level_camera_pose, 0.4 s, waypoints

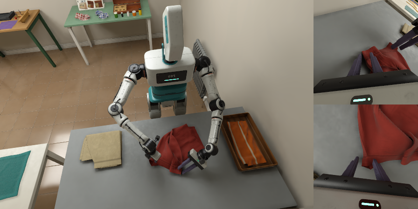R -77 1111 314, 0 100 0, 77 0 -64, 55. L 123 1109 232, -68 67 -31, -69 -43 58, 32. Base. Camera 1143, -3 82 58, 100 4 0
R481778328500600500577500436055 L531777308432567469431457558032 B500500500

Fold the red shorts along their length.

R481780329 L529777309
